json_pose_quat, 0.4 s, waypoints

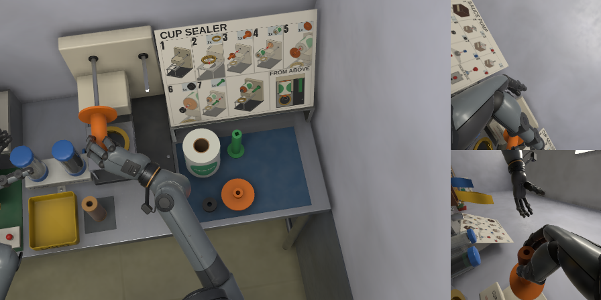R 568 -157 1051, 91 23 -35, 15 60 78, 29, tips 16 25 123, 25 68 124, 6 72 124, -14 43 57. L 561 8 1204, 28 -95 16, -96 -27 9, 96, tips 17 13 122, 29 -106 123, 6 -107 125, -18 -107 121. Base. Camera 15 -227 2228, 32 -16 -93, -44 -90 1
{"right": {"position": [0.568, -0.157, 1.051], "rotation": [0.462, 0.300, 0.766, 0.331], "gripper": 0.029, "thumb": [0.016, 0.025, 0.123], "index": [0.025, 0.068, 0.124], "middle": [0.006, 0.072, 0.124], "ring": [-0.014, 0.043, 0.057]}, "left": {"position": [0.561, 0.008, 1.204], "rotation": [0.483, 0.535, -0.365, 0.589], "gripper": 0.096, "thumb": [0.017, 0.013, 0.122], "index": [0.029, -0.106, 0.123], "middle": [0.006, -0.107, 0.125], "ring": [-0.018, -0.107, 0.121]}, "base": [0.000, 0.000, 0.000]}

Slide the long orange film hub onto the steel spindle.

{"right": {"position": [0.665, -0.188, 1.053], "gripper": 0.014, "thumb": [0.022, 0.063, 0.107], "index": [0.024, 0.050, 0.118], "middle": [0.006, 0.051, 0.115], "ring": [-0.013, 0.043, 0.056]}, "left": {"position": [0.562, 0.008, 1.204]}}
